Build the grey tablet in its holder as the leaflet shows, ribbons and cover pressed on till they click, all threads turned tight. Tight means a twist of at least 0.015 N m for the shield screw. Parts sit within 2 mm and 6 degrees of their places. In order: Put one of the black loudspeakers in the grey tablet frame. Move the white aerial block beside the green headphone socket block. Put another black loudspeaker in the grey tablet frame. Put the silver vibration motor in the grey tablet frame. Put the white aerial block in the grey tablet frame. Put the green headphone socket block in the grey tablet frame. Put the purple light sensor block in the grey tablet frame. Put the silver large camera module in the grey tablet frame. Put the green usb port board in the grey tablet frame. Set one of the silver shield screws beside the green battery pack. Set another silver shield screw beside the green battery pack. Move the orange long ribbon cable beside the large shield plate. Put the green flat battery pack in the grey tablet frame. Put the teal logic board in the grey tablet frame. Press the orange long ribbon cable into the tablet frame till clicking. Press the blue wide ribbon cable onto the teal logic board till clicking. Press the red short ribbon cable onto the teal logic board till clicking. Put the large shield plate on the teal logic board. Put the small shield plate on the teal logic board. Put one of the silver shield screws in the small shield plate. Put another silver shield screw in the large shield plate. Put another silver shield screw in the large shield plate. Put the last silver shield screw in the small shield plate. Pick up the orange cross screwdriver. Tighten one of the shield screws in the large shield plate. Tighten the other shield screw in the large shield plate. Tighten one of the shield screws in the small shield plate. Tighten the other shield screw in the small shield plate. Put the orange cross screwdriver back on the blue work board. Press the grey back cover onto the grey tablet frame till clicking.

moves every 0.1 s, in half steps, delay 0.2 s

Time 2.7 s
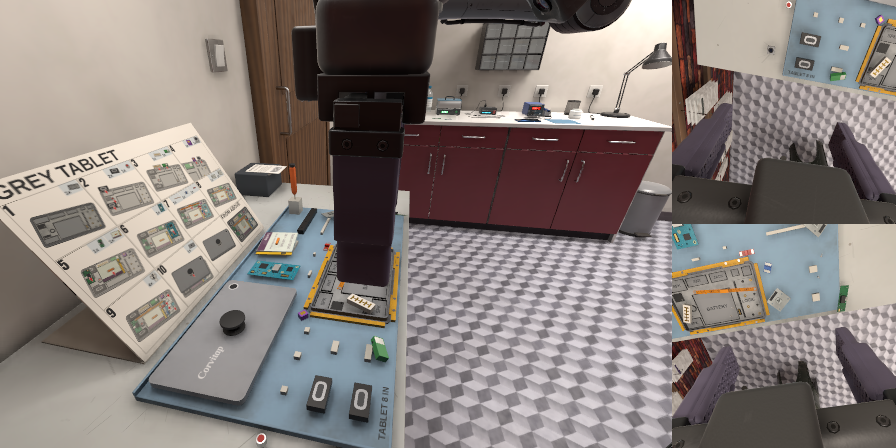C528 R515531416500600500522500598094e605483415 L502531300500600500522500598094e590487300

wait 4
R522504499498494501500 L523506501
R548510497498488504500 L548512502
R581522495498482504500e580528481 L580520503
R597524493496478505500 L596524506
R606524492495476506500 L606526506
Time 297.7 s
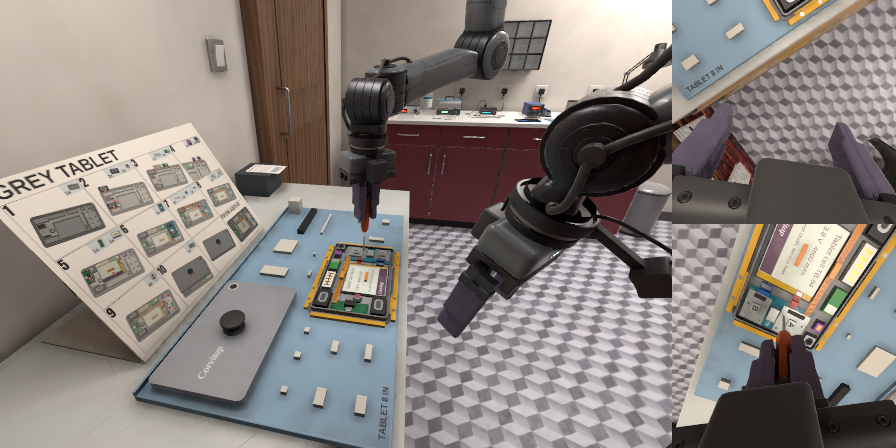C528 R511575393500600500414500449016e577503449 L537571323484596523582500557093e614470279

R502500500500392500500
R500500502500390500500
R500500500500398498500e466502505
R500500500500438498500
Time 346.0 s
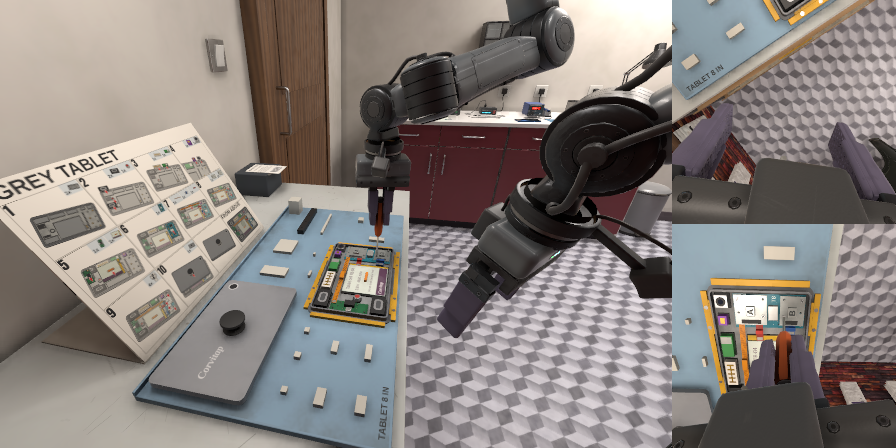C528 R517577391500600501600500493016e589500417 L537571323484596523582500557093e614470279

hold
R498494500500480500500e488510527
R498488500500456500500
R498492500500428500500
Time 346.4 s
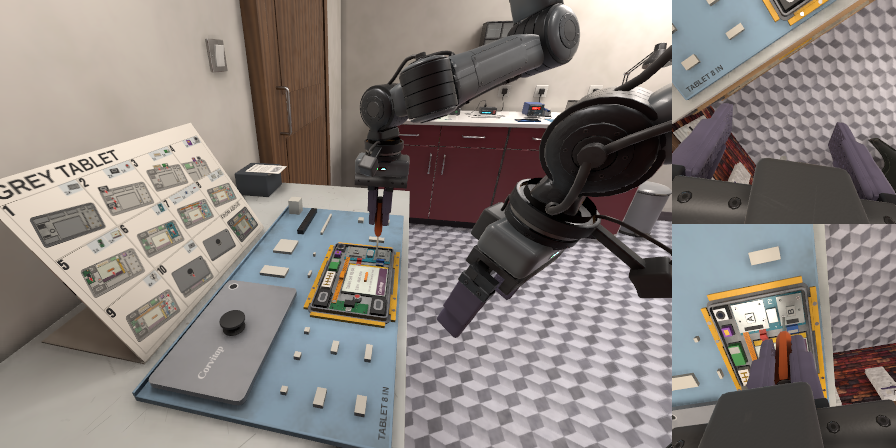C528 R517577391500600500597500478016e590499416 L537571323484596523582500557093e614470279

R500498498500404500500
R500500500500392500500
R500498500498390498500
R500498500498392498500
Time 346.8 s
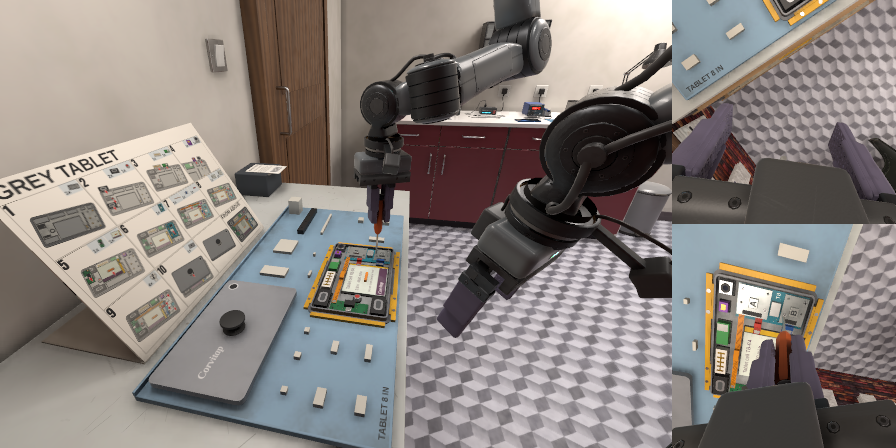C528 R517576391499600500596500529016e586502429 L537571323484596523582500557093e614470279

R500498500500392500500
R500500500500392500500
R500500498498392500500
R500500498498392500500
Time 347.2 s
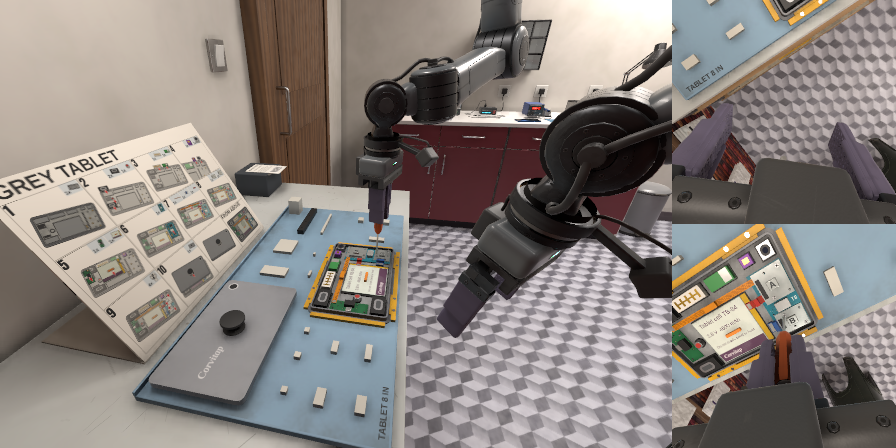C528 R517576391500600500542500591016e583503442 L537571323484596523582500557093e614470279

R502500500500392500500
R498500500500392500500
R498500500500392500500
R500500500500390498500
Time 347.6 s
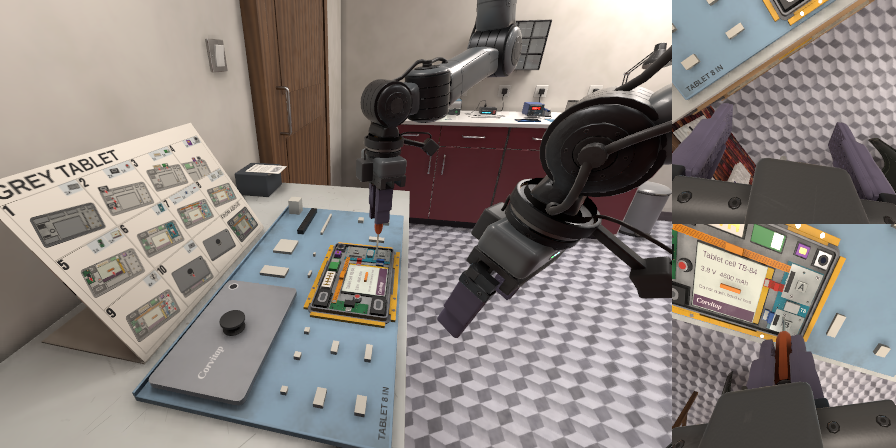C528 R517576391500600500461500592016e583502448 L537571323484596523582500557093e614470279

R500500502500390498500
R500500500498392500500
R500500500498392500500
R500500500500390500500
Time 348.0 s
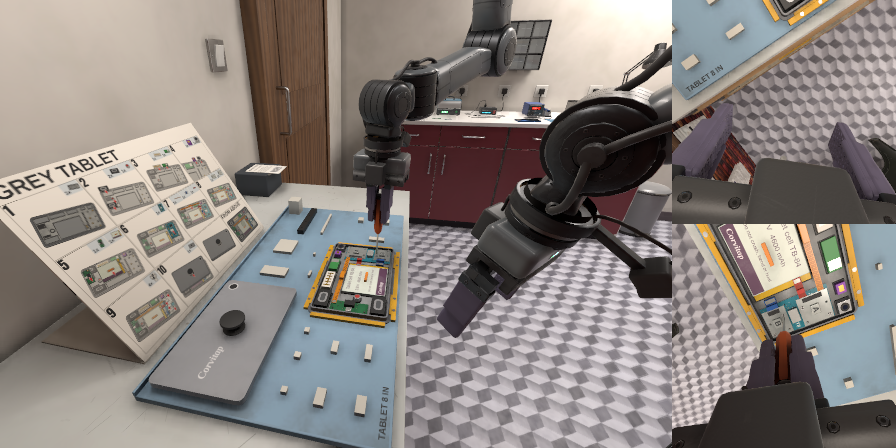C528 R517576391500600501405500532016e582502451 L537571323484596523582500557093e614470279

R500500498500392500500
R500500498500392500500
R500500500500392498500
R500500502500390498500
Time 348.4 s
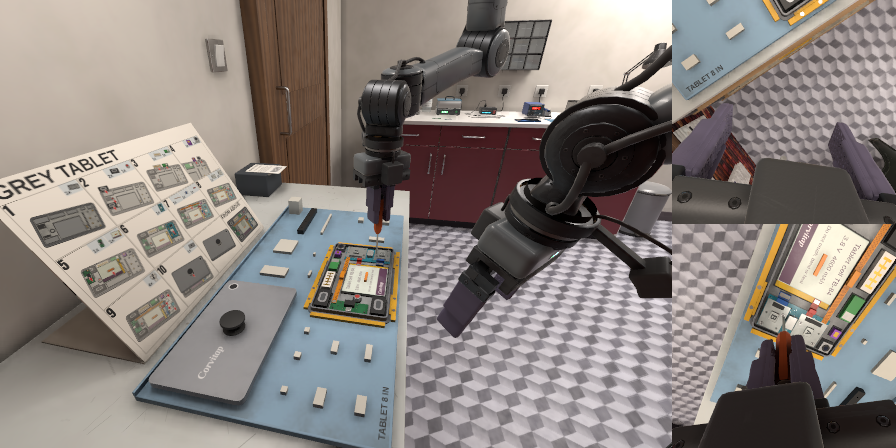C528 R517576391500600500413500451016e579502453 L537571323484596523582500557093e614470279

R500498500500398500500
R500500500500438500500
R500500500500480498500
R502500498
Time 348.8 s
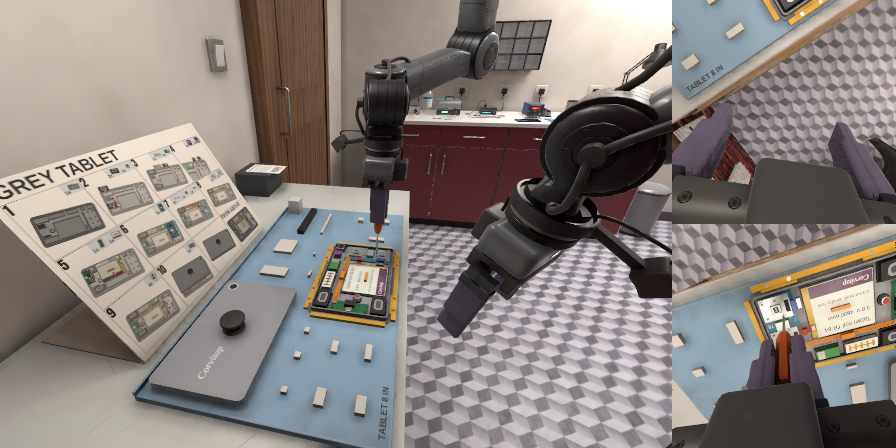C528 R517575391500600500476500403016e573503454 L537571323484596523582500557093e614470279

hold
hold
R500504500500506502500
R500508500500516502500
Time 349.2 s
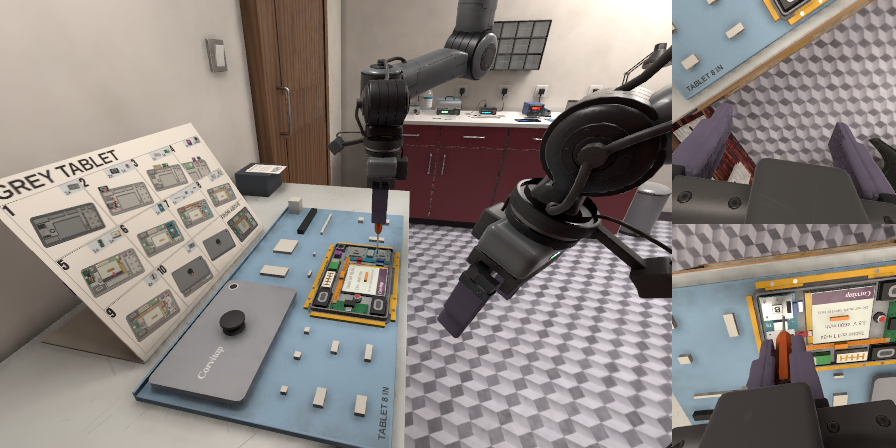C528 R517576391500600500485500401016e572503453 L537571323484596523582500557093e614470279

R500508500500528500500
R502506500500544500500
R502504500500566500500
R502504500500584500500
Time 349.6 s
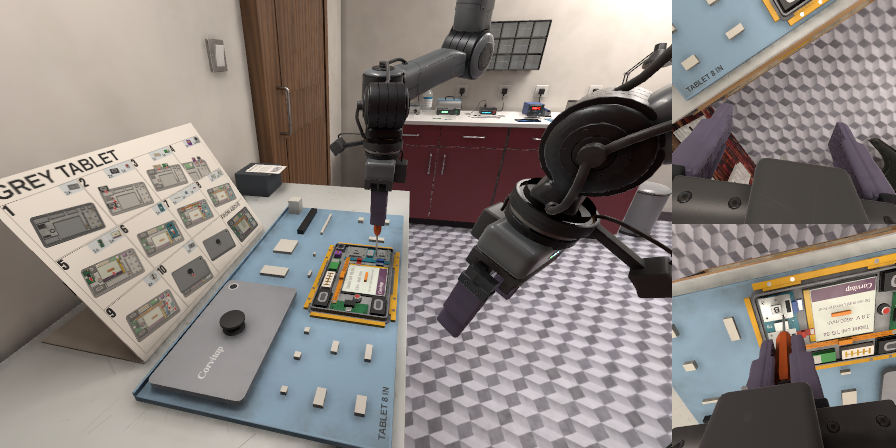C528 R517577391500600500473500404016e572503455 L537571323484596523582500557093e614470279

R502504500500592500500
R502504500498592500500
R502504500498594500500
R502504498498594498500
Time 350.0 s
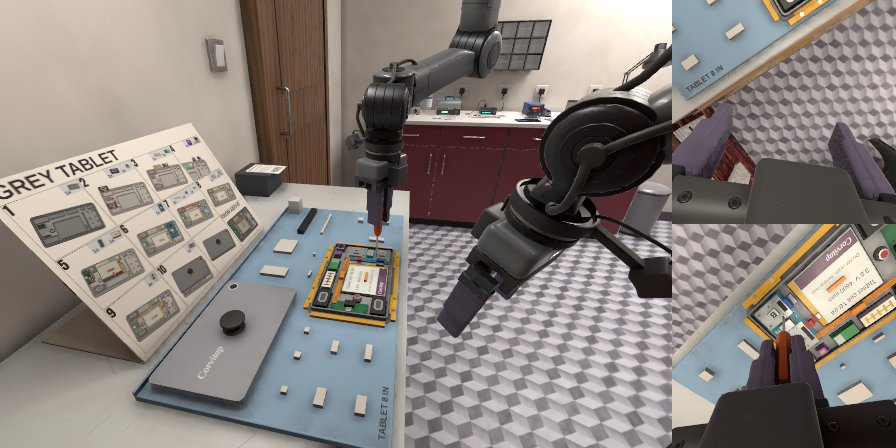C528 R517577391499600501424500435016e576502454 L537571323484596523582500557093e614470279

R502504498498594498500
R502504498500594500500
R502504500500594500500
R502504500500594500500
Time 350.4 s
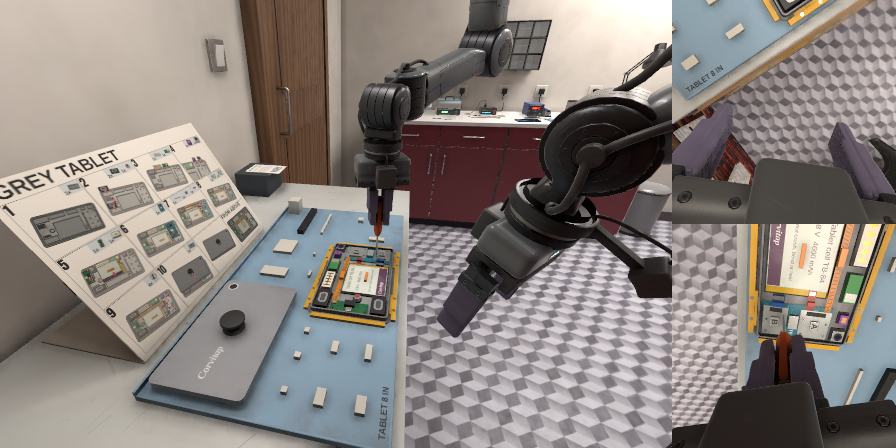C528 R517577391500600500400500500016e581502452 L537571323484596523582500557093e614470279

R502504500498594500500
R502504500498594500500
R502504498500594498500
R502504498500594498500
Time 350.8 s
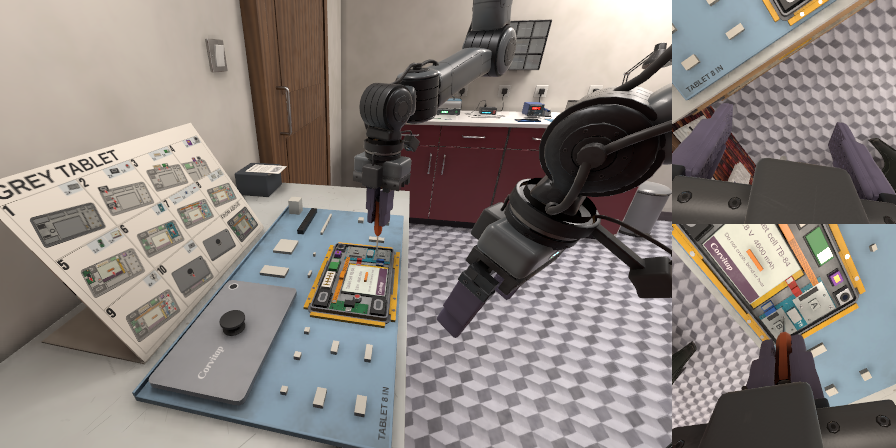C528 R517577391500600500424500565016e583502450 L537571323484596523582500557093e614470279

R502504498498592500500e511500465
R502504500498594500500
R502502498498594500500
R502500498500594500500
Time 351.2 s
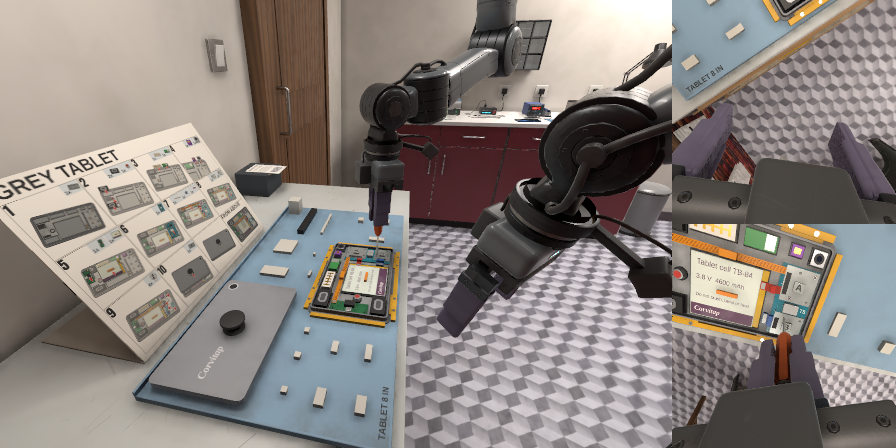C528 R517577391500600500485500599016e584502446 L537571323484596523582500557093e614470279

R502500498500594498500
R500500498498592498500
R500500498498592500500
R502500498500594500500
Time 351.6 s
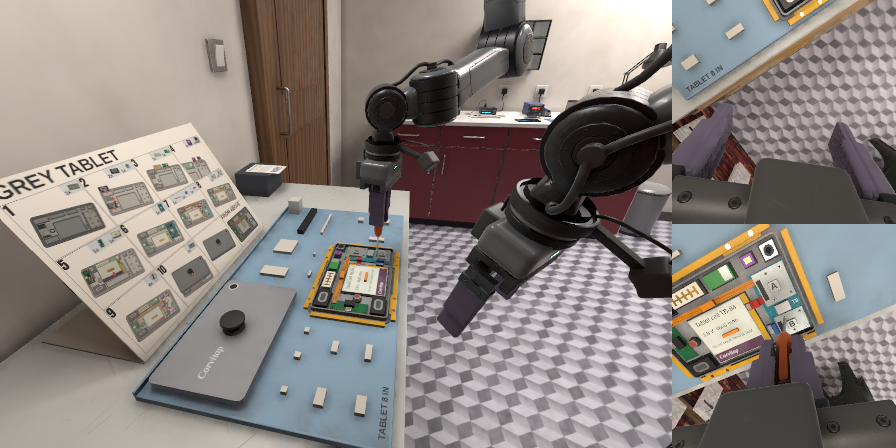C528 R517577392500600500554500584016e585503438 L537571323484596523582500557093e614470279

R500500498500594500500
R500500498498590500500
R500500498500578500500e516484436
R500500498500562500500e507492469
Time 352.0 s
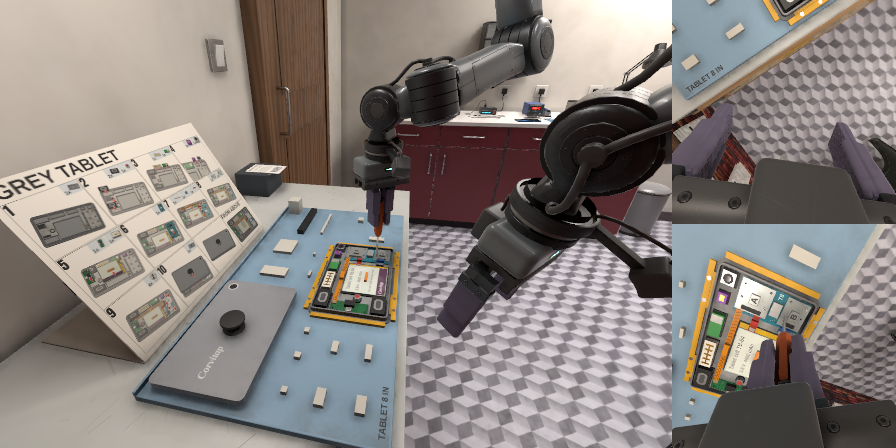C528 R517577391500600500596500529016e588501425 L537571323484596523582500557093e614470279

R500500500500536500500
hold
R500500500500502500500e500502504
Re501502506
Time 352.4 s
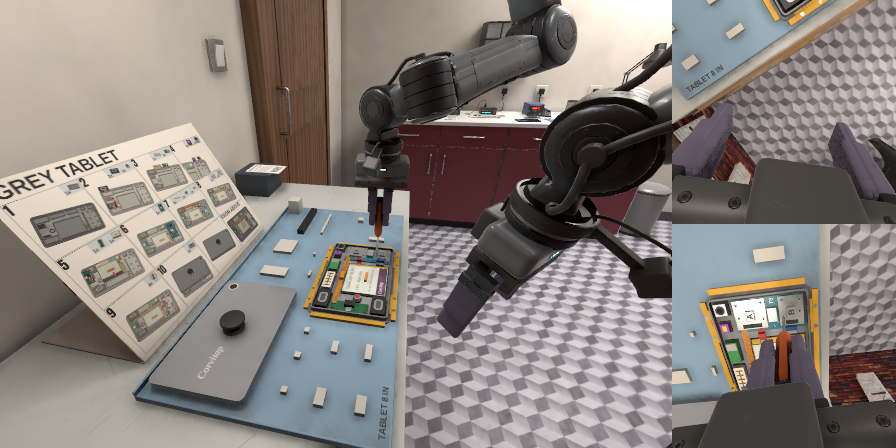C528 R517577391500600500599500483016e590499416 L537571323484596523582500557093e614470279

hold
hold
R500494500500480500500
R500488500500456500500
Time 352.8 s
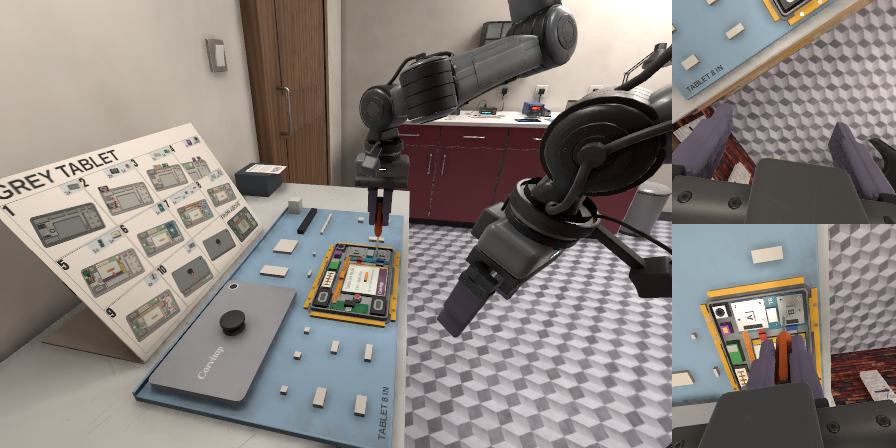C528 R517577391500600500598500482016e590499416 L537571323484596523582500557093e614470279

R498490500500428500500
R500496500500404500500e481516578
R500500500500392500500
R500500500498390498500
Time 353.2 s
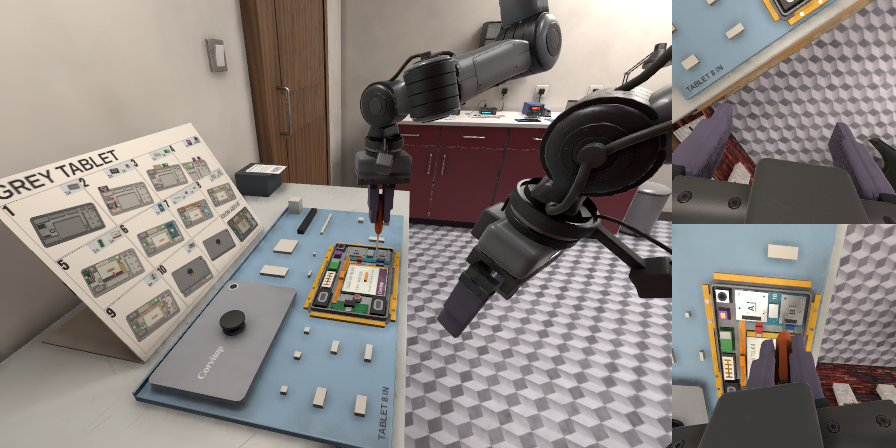C528 R517576391500600500599500514016e587501425 L537571323484596523582500557093e614470279

R500500498498392498500
R500498500498392500500
R500500500500392500500
R500500500500392500500
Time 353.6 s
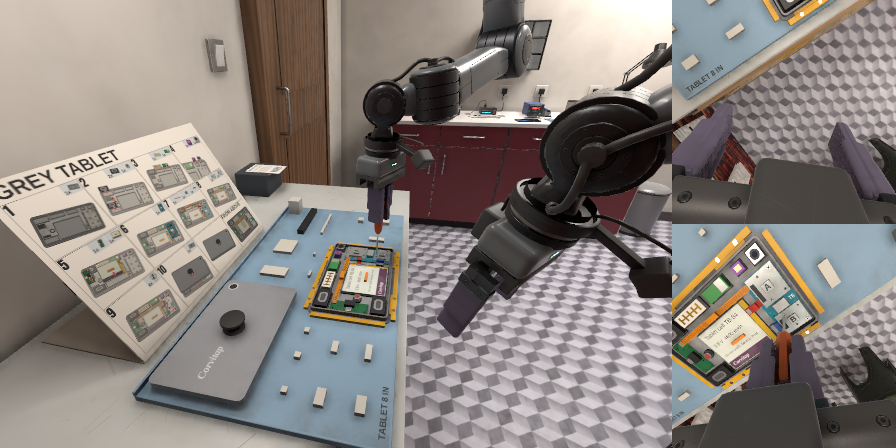C528 R517576391500600500556500583016e584503439 L537571323484596523582500557093e614470279

R500500500498392500500
R500500500498392500500
R500500500500390500500
R500500500500390500500
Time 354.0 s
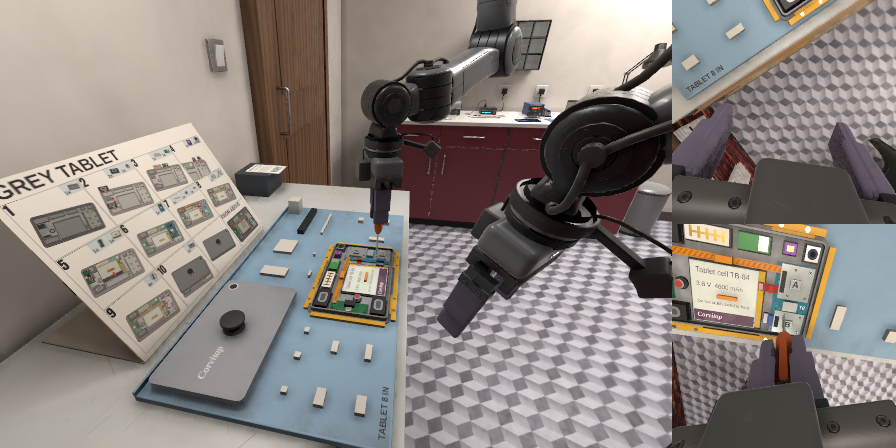C528 R517576391500600500476500597016e584502447 L537571323484596523582500557093e614470279

R500498500500392500500
R500500500500392500500
R498500500500392500500
R500500498500392498500
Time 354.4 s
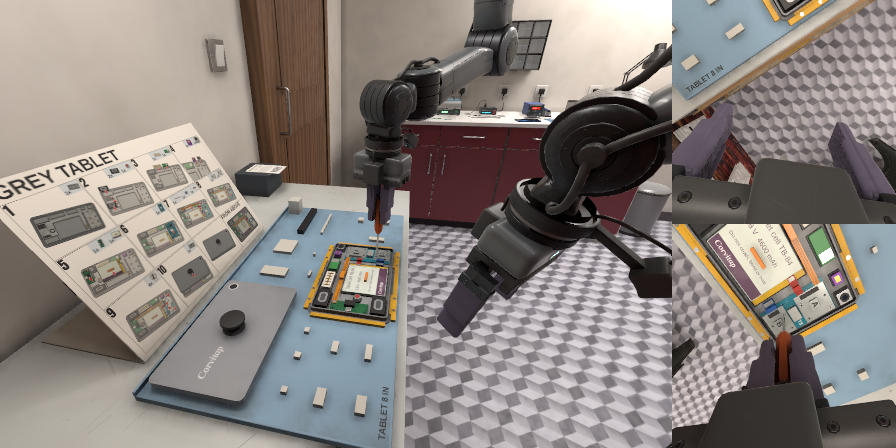C528 R517576391500600500412500547016e583502451 L537571323484596523582500557093e614470279

R500500498500392498500
R500500500500392500500
R500500500500392500500
R500500500500390498500
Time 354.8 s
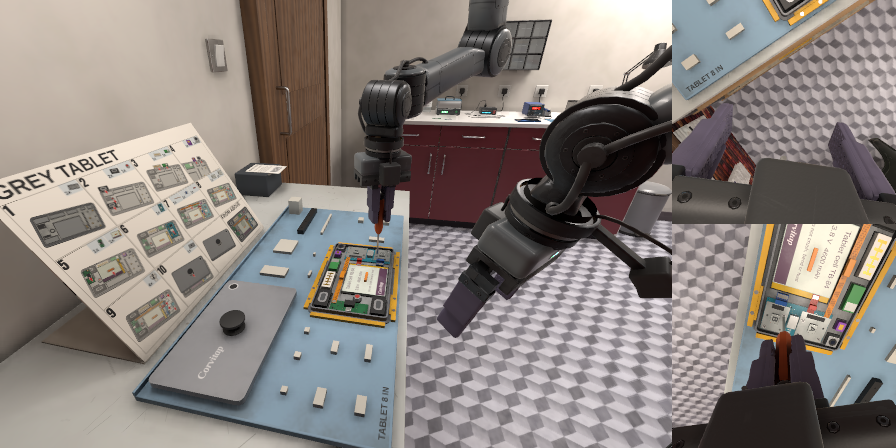C528 R517576391500600500406500466016e580502453 L537571323484596523582500557093e614470279

R500500498500390498500
R500500500500400500500
R500500502500438500500
hold
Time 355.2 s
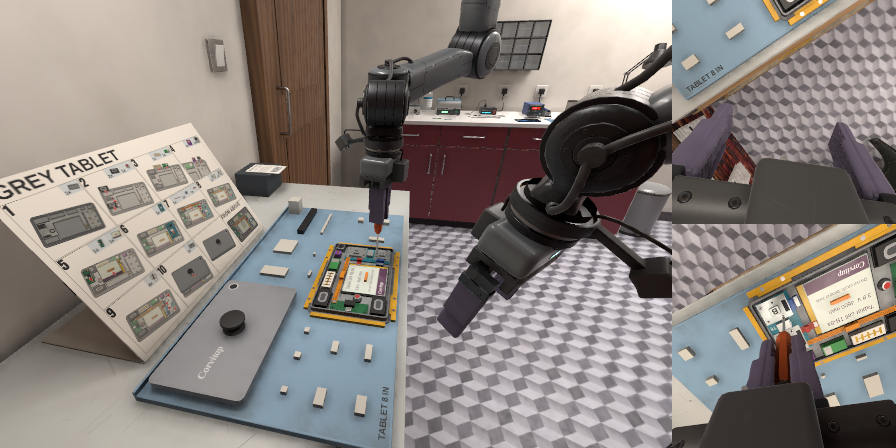C528 R517576391500600500463500407016e574503454 L537571323484596523582500557093e614470279

hold
hold
R498504500500508500500
R498508500500518500500
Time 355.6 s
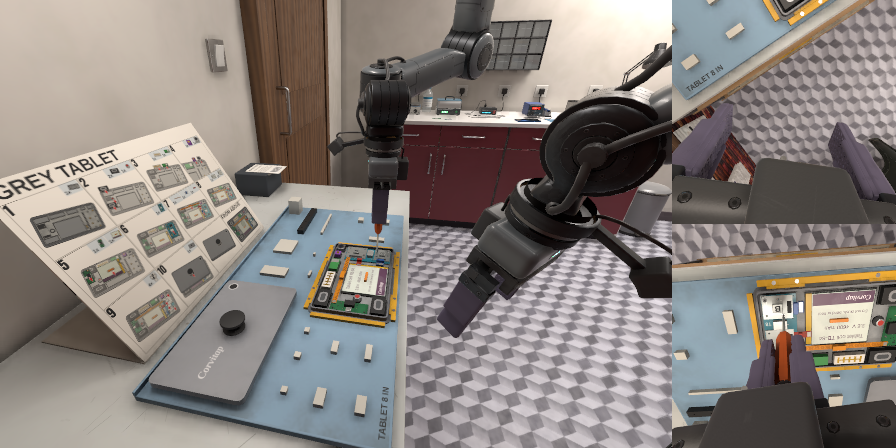C528 R517576391500600500489500401016e571503454 L537571323484596523582500557093e614470279

R500508500500532500500
R500506502500546500500
R502504502500568500500
R500502500500586500500
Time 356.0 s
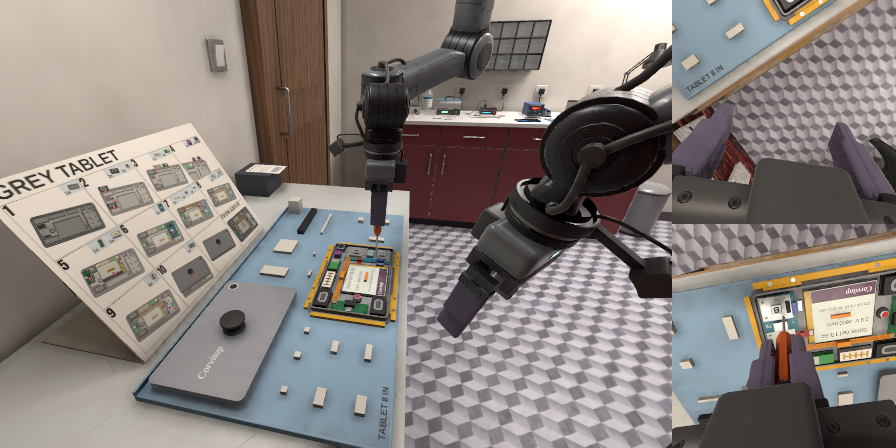C528 R517577391500600500476500403016e571503455 L537571323484596523582500557093e614470279

R502502500500594500500
R502502500500596500500
R502502500498596500500
R502502500498596500500
